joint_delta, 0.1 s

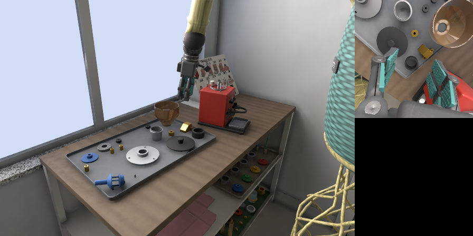R joints 132 -9 -13 117 61 -18 -70, 676 -279 993, 13 1 -99, 18 -98 2, 68. Torso joints 786. Base. Camera 301 628 1327, 38 -83 -42, -91 -42 1

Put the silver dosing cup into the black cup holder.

R448445482434477447628500 B500500500
